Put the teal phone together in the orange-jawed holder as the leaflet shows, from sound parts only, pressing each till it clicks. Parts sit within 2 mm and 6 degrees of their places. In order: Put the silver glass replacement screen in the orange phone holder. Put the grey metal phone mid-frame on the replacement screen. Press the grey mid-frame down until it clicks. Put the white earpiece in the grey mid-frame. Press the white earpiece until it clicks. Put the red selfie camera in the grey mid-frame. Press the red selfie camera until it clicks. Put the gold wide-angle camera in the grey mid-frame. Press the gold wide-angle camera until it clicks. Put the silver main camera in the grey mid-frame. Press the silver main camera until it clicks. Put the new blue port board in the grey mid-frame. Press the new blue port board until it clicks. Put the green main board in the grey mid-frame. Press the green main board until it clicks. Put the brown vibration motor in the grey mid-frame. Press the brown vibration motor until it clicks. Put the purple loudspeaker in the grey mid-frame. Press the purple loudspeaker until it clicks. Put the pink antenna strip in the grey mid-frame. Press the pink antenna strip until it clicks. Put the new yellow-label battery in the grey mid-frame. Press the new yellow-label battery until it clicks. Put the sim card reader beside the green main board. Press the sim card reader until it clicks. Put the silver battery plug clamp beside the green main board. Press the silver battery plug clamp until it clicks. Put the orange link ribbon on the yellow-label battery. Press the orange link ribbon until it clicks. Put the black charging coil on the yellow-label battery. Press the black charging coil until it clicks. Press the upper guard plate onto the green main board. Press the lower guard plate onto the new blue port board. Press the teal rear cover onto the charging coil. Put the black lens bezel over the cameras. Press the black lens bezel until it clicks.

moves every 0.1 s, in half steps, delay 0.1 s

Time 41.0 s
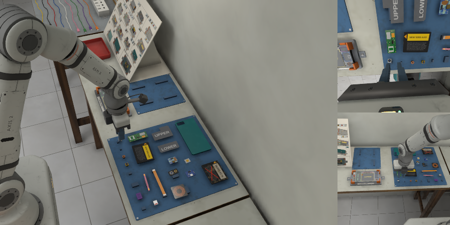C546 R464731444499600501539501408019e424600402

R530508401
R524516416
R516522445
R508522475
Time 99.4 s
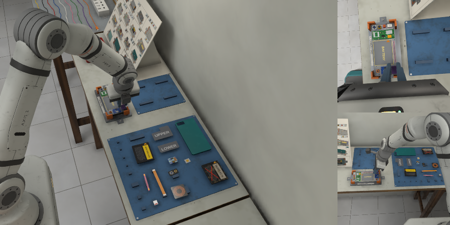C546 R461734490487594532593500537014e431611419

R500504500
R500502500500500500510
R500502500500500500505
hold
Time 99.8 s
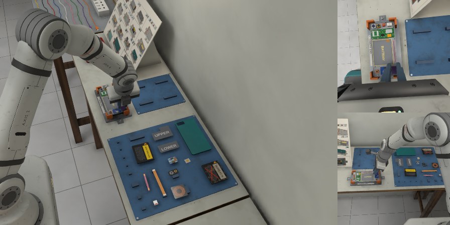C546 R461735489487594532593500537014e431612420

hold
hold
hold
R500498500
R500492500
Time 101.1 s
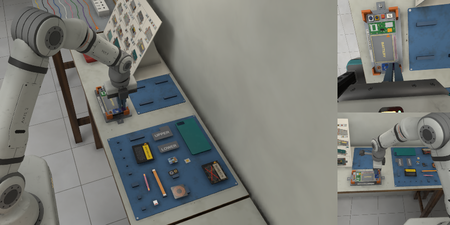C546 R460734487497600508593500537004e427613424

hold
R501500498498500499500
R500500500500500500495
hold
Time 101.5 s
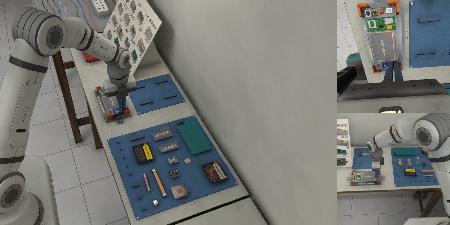C546 R461734486500600500593500537004e427614426

R501500498500500500500
hold
hold
R500502500
R500506500
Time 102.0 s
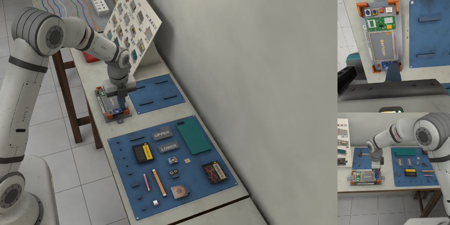C546 R461734486500600500593500537000e427614426

R500510500
R498510499
R500510500
R500512500
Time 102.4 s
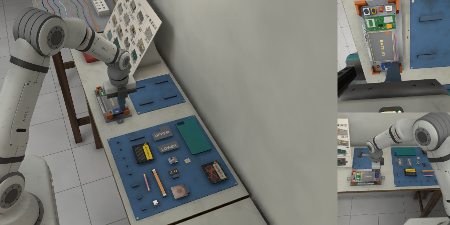C546 R461735486500600500593500537000e427615426

R500516500
R500518500
hold
hold
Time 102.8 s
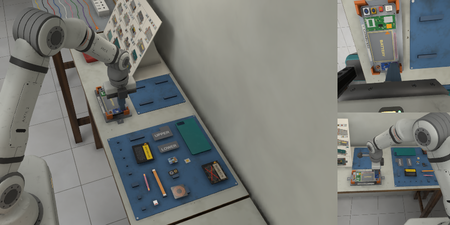C546 R461736486500600500593500537000e427615427

R500508500
R500496500
R501480494
R505468482
R515472452
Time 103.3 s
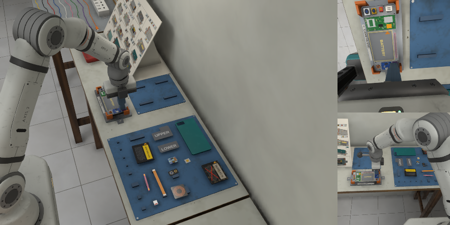C546 R461734486500600500593500537000e427614426

R527486424500502500514
R532496404500504500500
R533498398500504500500
R533498398
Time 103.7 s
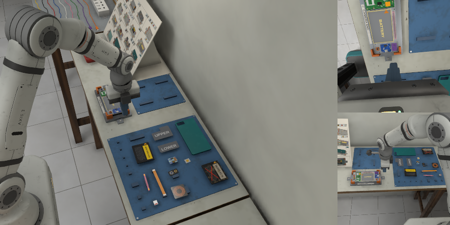C546 R465731474500600500593500536000e427608416

R533500398500502500500
R533500398498504499500
R533500398498504499500
R535500399
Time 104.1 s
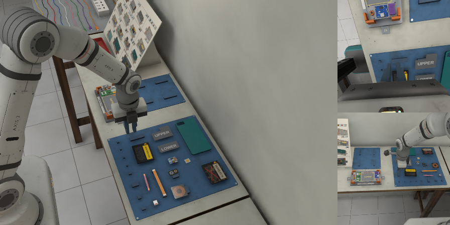C546 R472731452500600501594500534014e429603405

R533500398500504500500
R533500398
R534502401498504499500
R531510411
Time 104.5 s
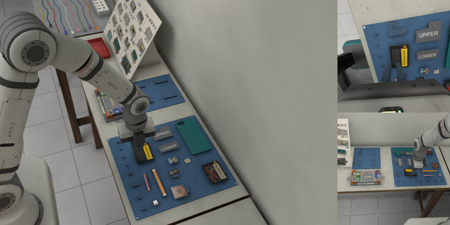C546 R480731428500600501595500531014e432600394

R524520425
R515524452
R509522478500502500500
R503512495
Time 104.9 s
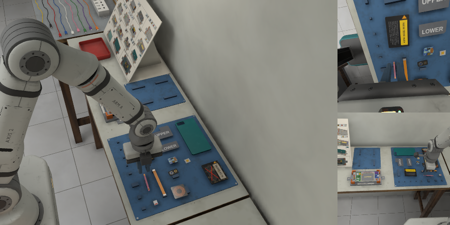C546 R485734412500600500595500530014e436601388

hold
hold
R500500500
hold
hold
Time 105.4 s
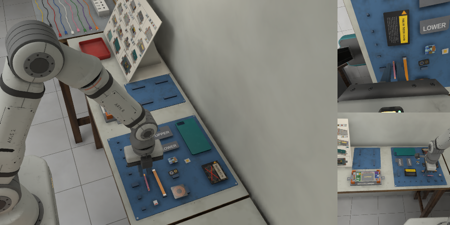C546 R486736411500600500596500529014e437602388

R500508500
R500516500
R500518500
R500512500
R500508500
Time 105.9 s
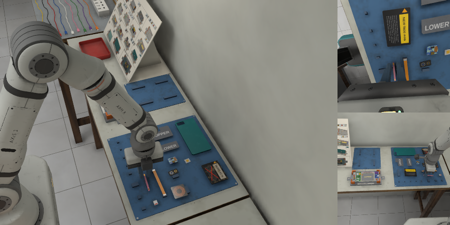C546 R486739411500600500596500529014e439603389

hold
hold
R500500500500500500486
hold
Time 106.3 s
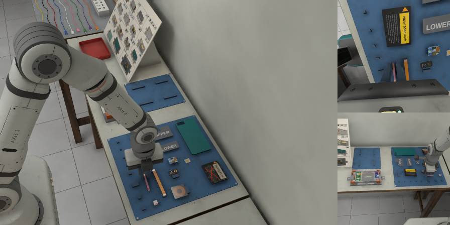C546 R486740411500600500596500529014e440603390

hold
hold
hold
hold
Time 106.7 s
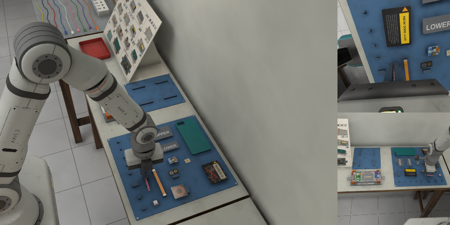C546 R486740411500600500596500529003e440603390

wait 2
R498482504
R495466511
R488458537
R480462566500498500500
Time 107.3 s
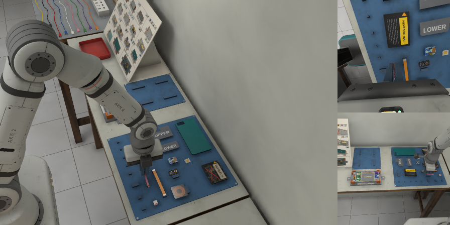C546 R486736412500600500596500529003e437602389

R471476589
R469488598500498500500
R468498600499496502500
R468500600
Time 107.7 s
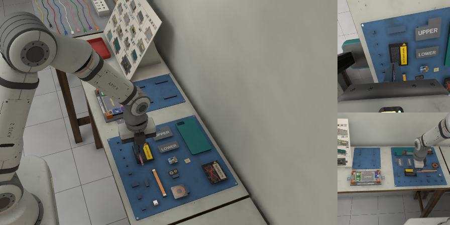C546 R480731429501600500595500530003e431601395

R468500600502498501500
R468500600503498499500
R469500601
R468500600500496500500
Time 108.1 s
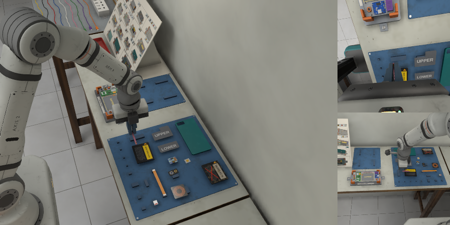C546 R472731453500600500595500533003e430604405

R468500600
R468500600502498501500
R468500600502498501500
R468500600
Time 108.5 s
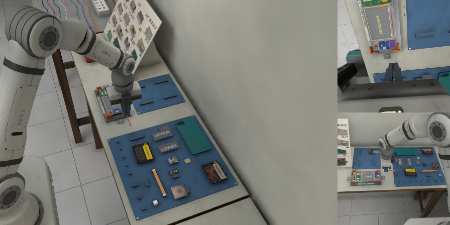C546 R465730475500600500594500534003e428609417

R469500601500496500500
R470502599
R471504589
R476508575502498501500
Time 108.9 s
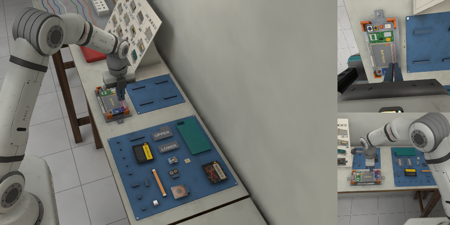C546 R460731494500600499593500536003e426616429

R485514548
R492516525
R498510508
hold
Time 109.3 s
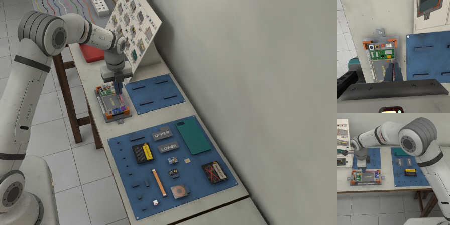C546 R456733505500600500593501537003e425622436

hold
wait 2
R500508500
R500514500
R500514500
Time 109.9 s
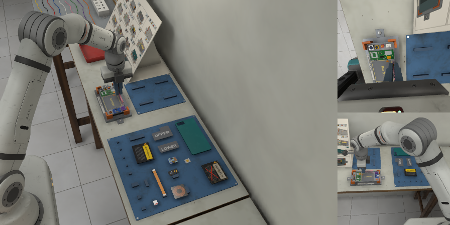C546 R456734505500600500593500537003e425622436

R501508498
hold
R500502500501500498510
R500500500501500498509
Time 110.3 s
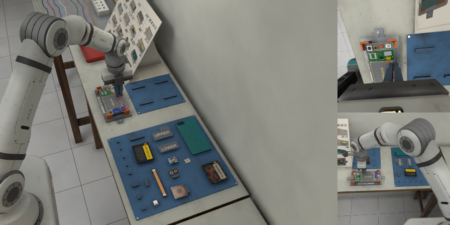C546 R456736505499600500593501537003e425623437

hold
hold
hold
R500492500
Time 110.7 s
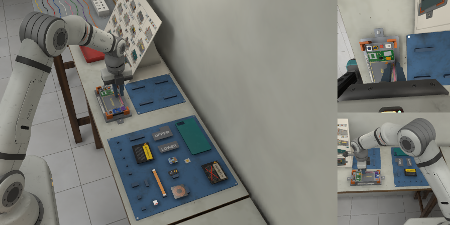C546 R456736505500600500593500537012e425623437

R500484500500500500487
R498486499
hold
hold
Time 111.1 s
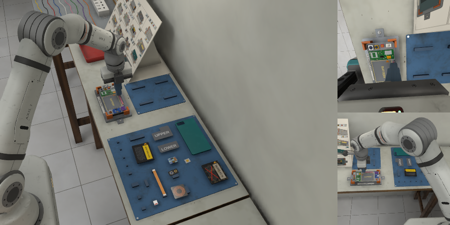C546 R456734505500600500593500537000e425622436

R502500496
R509500478
R516500463
R513502471
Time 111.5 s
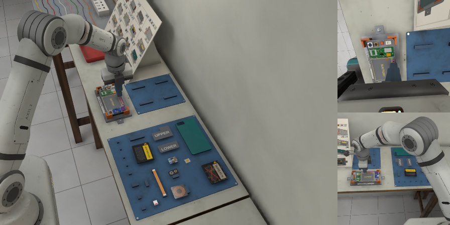C546 R457734502500600500593500537000e425621435

R504506488
R500510500
R500510500
R500510500
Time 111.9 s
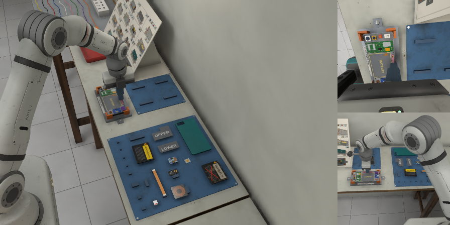C546 R458736500500600500593500537000e426620434

R500514500
R500518500
R500518500
R500520500
hold
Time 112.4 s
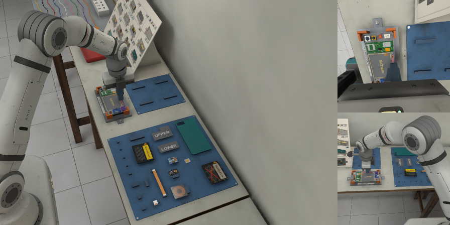C546 R458736500500600501593499537000e426621434

hold
R500508500
R501496498
R503480495499504502500
R504468487500512500500
R510472471500524500500
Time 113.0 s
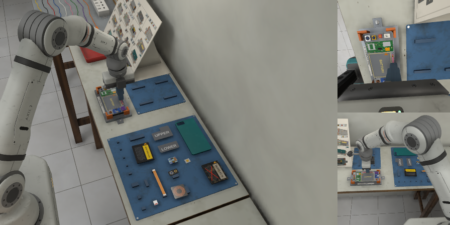C546 R458735499500600500593500536000e426620433

R517484457500532500540
R522492448500536500540
R521496445500538500540
R520500447500538500540
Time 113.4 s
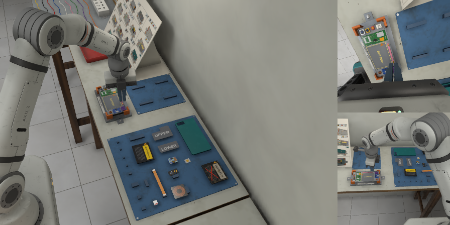C546 R462730491500600500599500516007e426615427

R520500447498538499540
R521500445498538499540
R521500445500538500540
R520500447500536500540
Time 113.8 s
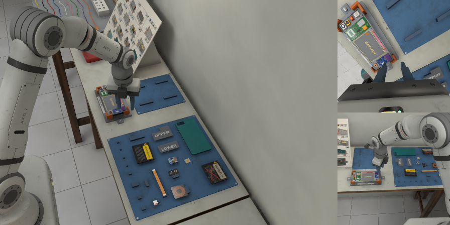C546 R466730480500600500599500487043e428611421

R520498447500536500536
R520500447500538500500
R521500445498538499500
R522500446498538499500
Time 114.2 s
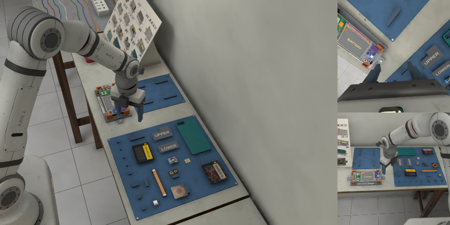C546 R470730468500600501592500460079e429608415

R522500448500538500500
R520500447500536500500
R521500445500536500500
R521498445500538500500
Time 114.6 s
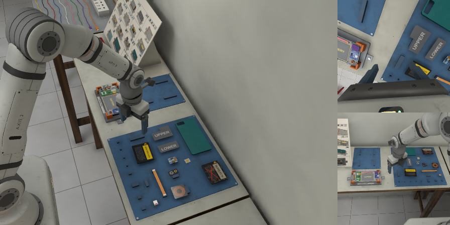C546 R474731458500600501579500439088e431606409

R520498447498538499500
R520502447498536499500
R520504447500536500500
R520508447500538500500
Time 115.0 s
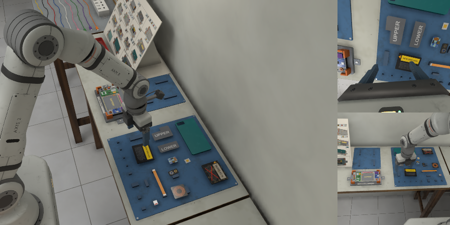C546 R479731445500600500556500417088e432604403

R517516453500536500500
R512522468500526500500
R508520484498516499500
R503512495
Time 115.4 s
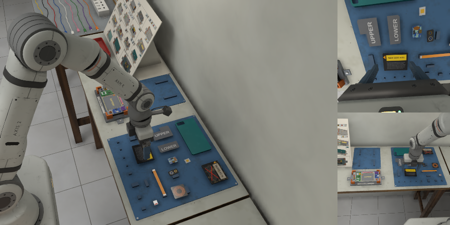C546 R483734436500600501534501406088e435604400

R501504498500502500500
hold
hold
hold
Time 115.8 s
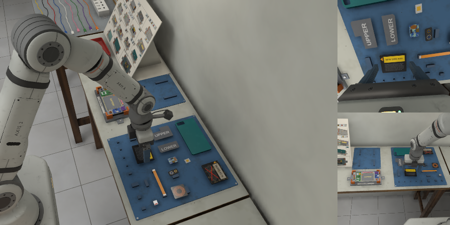C546 R483735435500600500531500405088e437605400

R500508500
R498516499
R498518499
R500514500
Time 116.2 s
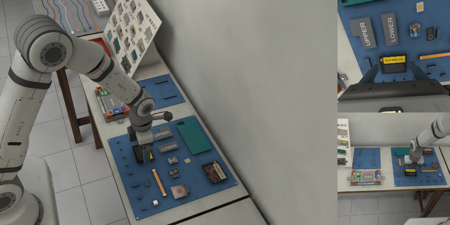C546 R483737435500600500531500405088e437605401

R500508500
R500504500
hold
R500500500500500500485
hold
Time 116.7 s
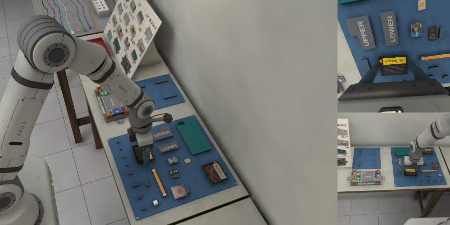C546 R483739435500600500531500405088e439606402

hold
hold
hold
hold
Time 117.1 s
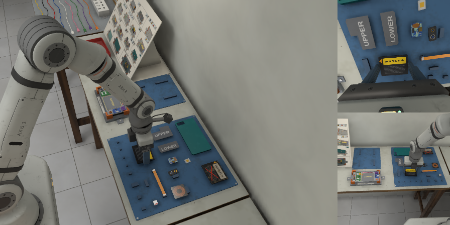C546 R483739435500600500531500405078e439606402

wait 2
R498482504
R494464513
R478456540
R461460568500498500500
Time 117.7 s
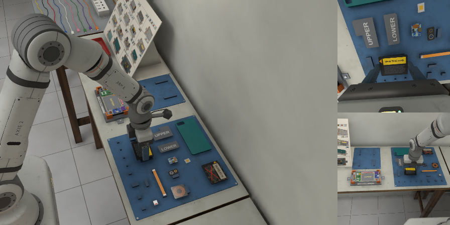C546 R482734437500600500531500405078e436605401

R452476588499496502500
R448490595
R447500597500498500500
R446500598500496500500
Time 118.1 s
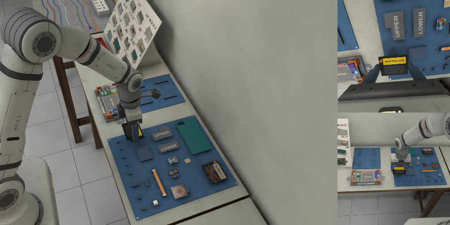C546 R472730456500600499533500406078e430604407

R446500598
R446500598502496501500
R447500597
R448500595502498501500
